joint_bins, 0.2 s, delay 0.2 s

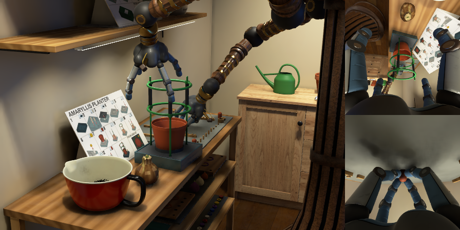R joints 30 69 -124 99 17 -69 63, 711 -89 36, 63 -8 -78, 63 63 44, 19, tips 0 -19 178, 21 0 178, 0 20 178, -18 0 178. L joints 100 113 -107 113 130 -59 -122, 471 556 397, 13 -37 -92, 46 85 -28, 195, tips 0 110 179, 110 0 179, 0 -110 179, -110 0 179. Torso joints 494. Base. Camera -415 1949 775, 48 -83 -29, -86 -50 0

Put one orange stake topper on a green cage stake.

131 134 134 141 135 119 124 5 128 128 128 128 128 128 128 128 128 128 128 128 128 128 128 128 128 128 128 255 128 128 128 128 128 128 128 128 128 128 128 128 128 128 128 128
